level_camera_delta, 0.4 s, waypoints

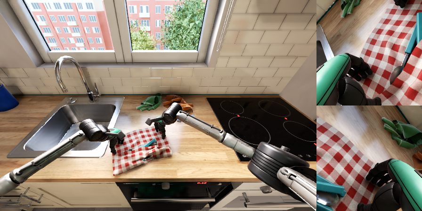R 13 542 415, 5 98 -17, -42 17 89, 50, tips 15 14 125, 21 79 125, 4 80 125, -13 80 122, -28 82 109. L -203 543 332, 0 98 -18, -18 -18 -97, 50, tips 15 -14 124, 21 -79 125, 4 -79 125, -12 -80 122, -28 -82 110. Base. Head 0 39. Camera 714, 0 64 77, 100 0 0

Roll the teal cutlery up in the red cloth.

R500502499t500500500i500500500m500499500r500501500l500500500 L500501499500500500501t500501500i500499500m500499500r500500500l500500500 E501500
